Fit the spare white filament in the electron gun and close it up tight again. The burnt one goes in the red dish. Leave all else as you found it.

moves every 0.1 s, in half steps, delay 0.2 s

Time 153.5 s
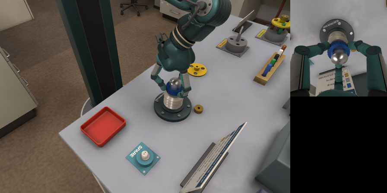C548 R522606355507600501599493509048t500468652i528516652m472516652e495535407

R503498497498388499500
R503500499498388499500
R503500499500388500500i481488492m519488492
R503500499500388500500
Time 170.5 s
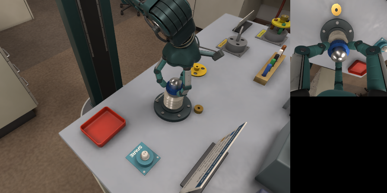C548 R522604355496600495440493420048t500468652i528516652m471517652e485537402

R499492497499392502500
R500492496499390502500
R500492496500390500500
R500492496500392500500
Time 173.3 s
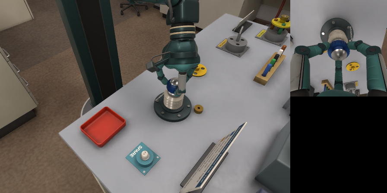C548 R522603355499600507479493597048t500468652i528516652m471516652e481551422

hold
hold
hold
hold
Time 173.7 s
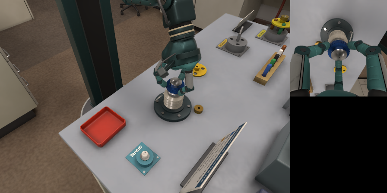C548 R522603355497600507460493591048t500468652i528516652m471516652e480551422

R498500499500510500500
R500502500500522500500
R500502500500532500500
R500500500500540500500
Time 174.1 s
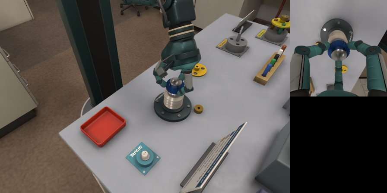C548 R522603355498600507464493593048t500468652i528516652m471516652e480551422

R499500502500564500500
R499500502500586500500
R500500500499598502500i479489491m521488491
R500498500499602502500
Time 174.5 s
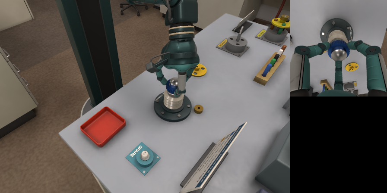C548 R522603355501600507509493599048t500468652i528516652m471516652e483550421

R500498500500602500500
R500500500500600500500
R500500500500598500500
R502498501500596500500
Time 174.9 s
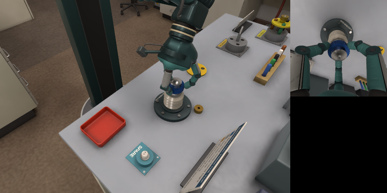C548 R522604355506600505572492569048t500469652i528516652m471517652e490544416

R500498500500596500500
R500500500500594500500
R500500500500594500500t500516493i479489491m522488491
R501498498500596500500i479489491m522488491
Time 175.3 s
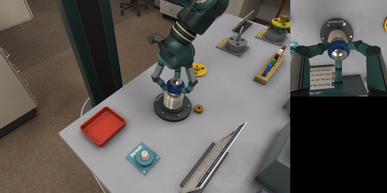C548 R522603355508600500599492508048t500469652i528516652m471517652e495536408

R502500496500598500500i478489491m522488491
R501500498500598500500t500516494i478489491m522488491
R501500498500606500500i478489491m522489491
R501500498500616500500i478489491m522489491
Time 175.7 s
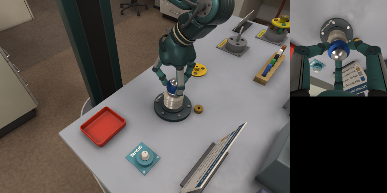C548 R522604355506600496586493450048t500469651i528516652m471516652e497529402

R501500498500620500500i478489491m522489491
R500500500500616500500i478489491m522489491
R500498500501598498500i478489491m522489491
R497498501501578498500i478489491m522489491
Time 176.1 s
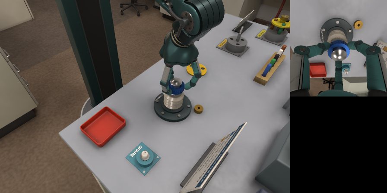C548 R522603355500600493513493401048t500469651i528516652m471517652e492527397

R500494500498570499500i478489491m522489491
R500492500498572499500i478489491m522489491
R500486500500580500500i478489491m522489491
R500482500500586500500i478490491m522489491
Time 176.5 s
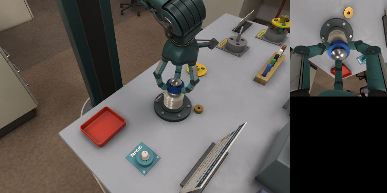C548 R522603355497600493466492406048t500469651i528516652m471517652e488533400

R500464500500570500500i478490491m522489491
R501448503500550500500i478489491m522489491
R513446512500542500500i478490491m522489491
R531456524500546500500i478490491m522489491
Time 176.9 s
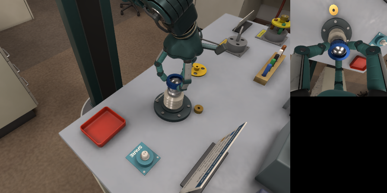C548 R522595355494600496421493439048t500469651i528516652m471517652e482541406

R558478543500550500500i478490491m522489491
R577498560500556500500i478490491m522489491
R586518570500560500500i478490491m522489491
R584530565500562500500i478490491m522489491
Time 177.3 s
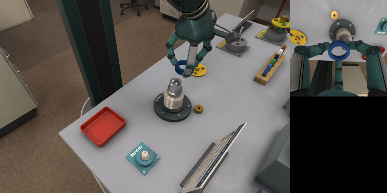C548 R533590363493600498405493470048t500469651i528516652m471517652e485545413

R566558551500566500500i478490491m522489491
R543584533498568499500i478490491m522489491
R519600517498564499500i478490491m522489491
R507598505499554497500i478490491m522489491
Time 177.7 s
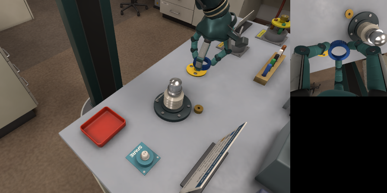C548 R547601374492600501402492516048t500469651i528516652m471517652e488549423

R497586501501536498500i478490491m522489491
R496568498500520500500i477490491m522489491
R498554499i477490491m522490491
R500544500498502499500i478490491m522490491
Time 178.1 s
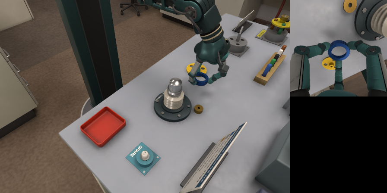C548 R547618375493600504410493543048t500469651i528516652m471517652e488550426

R500526500i477490491m522490491
R498508499i477490491m522490491
Ri477490491m523490491
Ri477490491m523490491
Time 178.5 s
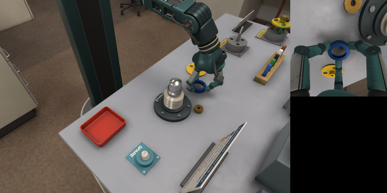C548 R548624375494600503410493544048t500469651i528516652m471517652e489549425

Rt500515495i477490491m523490491
R500504500i477490491m523490491
R500506500i477490491m523490491
R500508500i477491491m523490491
R500508500i477491491m523490491
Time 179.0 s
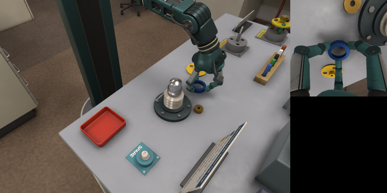C548 R547625375494600503410493543048t500469651i528516652m471517652e489549425

R500508500i477491491m523490491
R500506500i477491491m523490491
Ri477491491m523490491
Ri477491491m523490491
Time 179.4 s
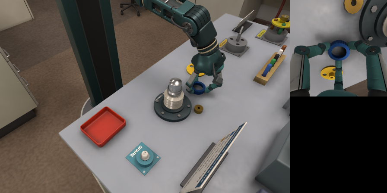C548 R547626375494600503410493544048t500469651i528516652m471517652e490549425

Ri477491491m523490491
Ri476491491m523490491
Rt500511496i482493493m518493494
R500502500t500504499i494498498m506497498
R500500500t500499500i501500500m499500500
Rt500499500
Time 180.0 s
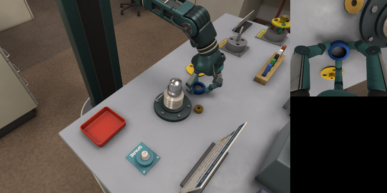C548 R547626375494600503410494544048t500469651i528516652m471517653e489549425

R500500500t500498500i501501500m499501500
R500498500t500498500i502501500m499501500
R500494500t500495500i504502500m497502500
R500480500t500495501
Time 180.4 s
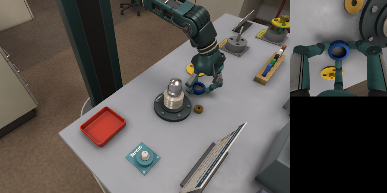C548 R547626375494600503410493543053t500467652i530517653m469518653e489549425

R500460500
R500434500500502500500
R500414500498504499500
R500402500499504497500
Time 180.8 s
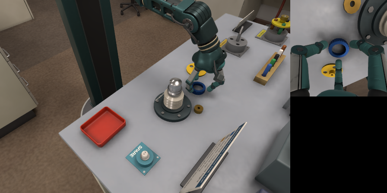C548 R547622375494600503410493543060t500462652i533519653m467519653e489550425

R494398498499504497500
R478406485499504497500
R459418468499504497500
R438446451499504497500
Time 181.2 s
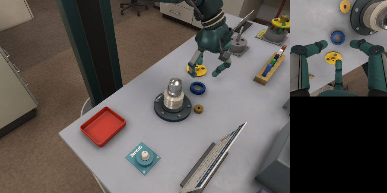C548 R547600374496600501411496546061t500461653i534519653m466519653e486551427

R425472441499504497500
R419490439501504498500
R424496443499504497500
R441508454
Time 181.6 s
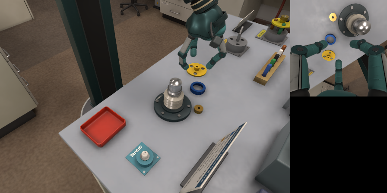C548 R536591366498600501413498548061t500461653i534519653m466519653e482551424

R458522470
R478534485
R492540494
R500540500
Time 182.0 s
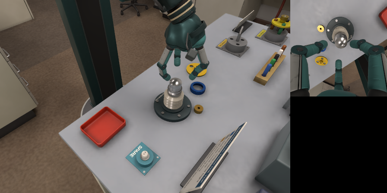C548 R522593356500600500413500550061t500461653i534519653m466519653e476552421

R500536500
R500522500
R500508500
hold
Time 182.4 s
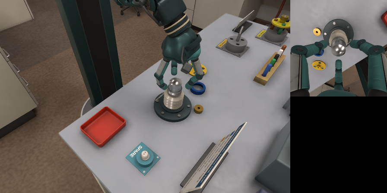C548 R522600355499600500413499550061t500461653i534519653m466519653e476552421

hold
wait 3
R500502500
hold
hold
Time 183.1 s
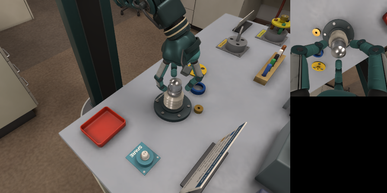C548 R522601355499600500413500550061t500461653i534519653m466519653e476552422

hold
Rt500505500i495497500m505497500
hold
Rt500505500
Rt500505500i495497500m505497500
Rt500505500i495497500m505497500
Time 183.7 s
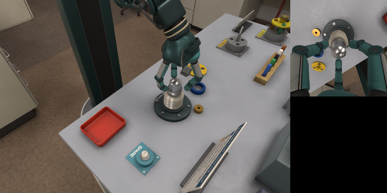C548 R522601355499600500413500550052t500466653i530517653m470517653e476552422

Rt500505500i495497500m505497500
Rt500505500i495497500m505497500
Rt500505500i495497500m505497500
Rt500505500i495497500m505497500
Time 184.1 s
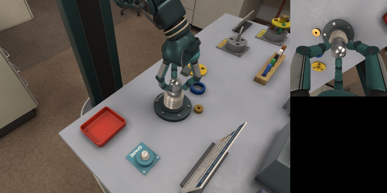C548 R522601355499600500413500550042t500471653i525515653m475515653e476552422

Rt500505500i495497500m505497500
Rt500502499i498499499m503498499
Rt500505498i494496497m507496497
Rt500507497i490494495m510494495
hold
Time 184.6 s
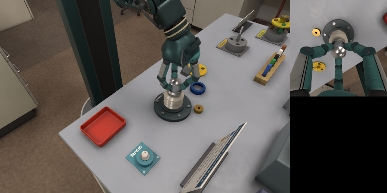C548 R522601355499600500413499550032t500475653i521512653m479512653e476552422

R500494500t500507497
R500484500
R500474500i491495496
R500468500
R500464500
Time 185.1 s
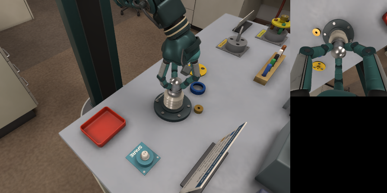C548 R522600355499600500413499550031t500476652i521512652m480512653e476552421

R500464500
R500472500
R500486500
hold
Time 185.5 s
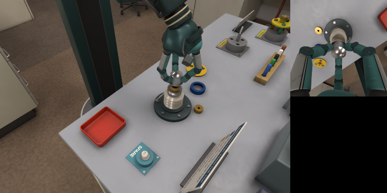C548 R522593355499600500413500550031t500476652i521512652m480512653e476551420

hold
R489500517
R477500536
R459502559501502498500
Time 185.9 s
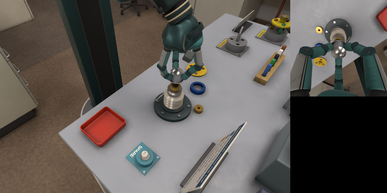C548 R522592355499600500413500550031t500476652i521512652m480512653e477551420

R447502576
R438506587
R439514585
R449540572
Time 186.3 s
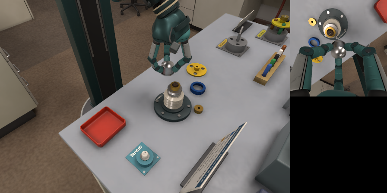C548 R513592368501600500414501551031t500476652i521512652m480512653e468558435

R462570556
R479590530
R493596512
R499584502
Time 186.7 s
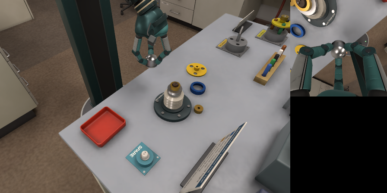C548 R503602382500600500414500551031t500476652i521512652m480512653e460561449

R500568500
R501552498
R500540500
R500522500
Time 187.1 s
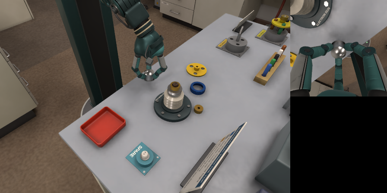C548 R503617383500600501414500551031t500476652i521512652m480512653e459561451

R500508500
hold
hold
hold
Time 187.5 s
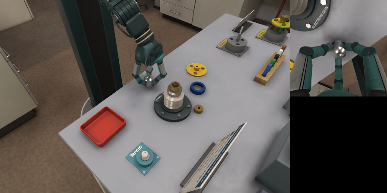C548 R503623382500600500414500551031t500476652i521512652m480512653e459561451

R500504500
R500508500
R500510500
R500510500
hold
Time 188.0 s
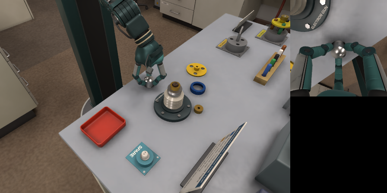C548 R503624383500600500414500551031t500476652i521512652m480512653e460561451

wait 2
Rt500504499i496497498m505497498
R500500500t500501500i499500500m501500500
Rt500499500i501500500m499500500
R500498500t500498500i501501500m499501500
Rt500498500i502501500m498501500
R500494500t500497500i502501500m498501500
R500476500t500496500i504502500m496503500
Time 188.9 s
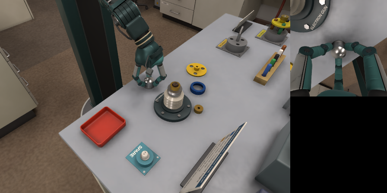C548 R503624383500600500414500551035t500474653i522513653m478513653e459561451

R500454500
R500426500
R501404498
R507394488
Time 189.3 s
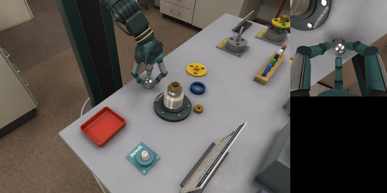C548 R503618383500600500414500551043t500470653i526515653m474515653e459561451

R517398475
R536422450
R553450424
R563476411
